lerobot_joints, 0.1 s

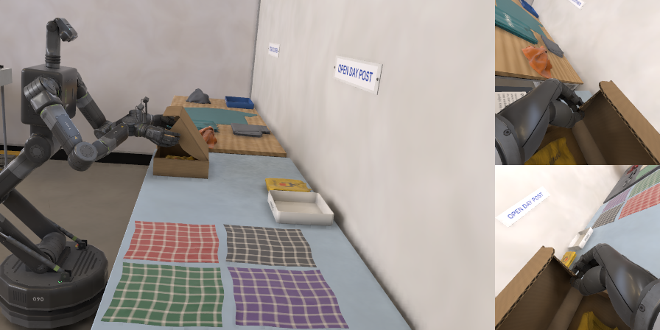R joints 42 25 -54 109 -32 -83 154, 591 -135 194, 93 32 -17, 33 -95 1, 1, tips 15 35 124, 21 52 125, 3 50 125, -13 55 121, -28 49 109. L joints 31 17 -40 110 -38 -75 142, 591 137 195, 93 -32 -17, -33 -94 0, 2, tips 14 -38 124, 23 -56 127, 4 -53 124, -13 -51 121, -28 -49 109. Torso joints 279. Base. Camera 666 -2190 674, 12 95 -28, 99 -10 10
{"right_j1.pos": 41.6, "right_j2.pos": 25.4, "right_j3.pos": -54.4, "right_j4.pos": 109.4, "right_j5.pos": -31.6, "right_j6.pos": -83.5, "right_j7.pos": 153.6, "right_grip.pos": 2, "right_thumb_x.pos": 14.8, "right_thumb_y.pos": 34.7, "right_thumb_z.pos": 123.7, "right_index_x.pos": 21.2, "right_index_y.pos": 52.2, "right_index_z.pos": 124.7, "right_middle_x.pos": 3.3, "right_middle_y.pos": 50.3, "right_middle_z.pos": 125.5, "right_ring_x.pos": -12.6, "right_ring_y.pos": 55.0, "right_ring_z.pos": 120.6, "right_little_x.pos": -27.9, "right_little_y.pos": 48.9, "right_little_z.pos": 109.3, "left_j1.pos": 31.3, "left_j2.pos": 17.0, "left_j3.pos": -40.2, "left_j4.pos": 109.8, "left_j5.pos": -37.8, "left_j6.pos": -75.2, "left_j7.pos": 142.0, "left_grip.pos": 2, "left_thumb_x.pos": 14.3, "left_thumb_y.pos": -37.8, "left_thumb_z.pos": 124.3, "left_index_x.pos": 23.0, "left_index_y.pos": -56.1, "left_index_z.pos": 127.1, "left_middle_x.pos": 4.2, "left_middle_y.pos": -53.2, "left_middle_z.pos": 124.2, "left_ring_x.pos": -12.7, "left_ring_y.pos": -51.4, "left_ring_z.pos": 121.2, "left_little_x.pos": -27.8, "left_little_y.pos": -49.2, "left_little_z.pos": 109.2, "t1.pos": 279.3, "forward.pos": 0.0, "left.pos": 0.0, "turn_left.pos": 0.0}

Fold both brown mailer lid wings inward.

{"right_j1.pos": 40.0, "right_j2.pos": 25.7, "right_j3.pos": -54.9, "right_j4.pos": 109.9, "right_j5.pos": -32.4, "right_j6.pos": -82.5, "right_j7.pos": 154.8, "right_grip.pos": 0, "right_thumb_x.pos": 18.3, "right_thumb_y.pos": 44.6, "right_thumb_z.pos": 120.8, "right_index_x.pos": 20.0, "right_index_y.pos": 41.4, "right_index_z.pos": 120.2, "right_middle_x.pos": 4.1, "right_middle_y.pos": 44.6, "right_middle_z.pos": 122.6, "right_ring_x.pos": -12.6, "right_ring_y.pos": 54.8, "right_ring_z.pos": 120.5, "right_little_x.pos": -27.8, "right_little_y.pos": 48.9, "right_little_z.pos": 109.3, "left_j1.pos": 29.6, "left_j2.pos": 17.4, "left_j3.pos": -40.8, "left_j4.pos": 109.9, "left_j5.pos": -38.6, "left_j6.pos": -73.9, "left_j7.pos": 143.1, "left_grip.pos": 0, "left_thumb_x.pos": 16.9, "left_thumb_y.pos": -48.2, "left_thumb_z.pos": 121.2, "left_index_x.pos": 20.3, "left_index_y.pos": -40.4, "left_index_z.pos": 121.1, "left_middle_x.pos": 4.4, "left_middle_y.pos": -50.0, "left_middle_z.pos": 122.5, "left_ring_x.pos": -12.7, "left_ring_y.pos": -51.6, "left_ring_z.pos": 121.2, "left_little_x.pos": -27.8, "left_little_y.pos": -48.5, "left_little_z.pos": 109.7, "t1.pos": 279.2, "forward.pos": -0.2, "left.pos": 0.1, "turn_left.pos": 0.0}
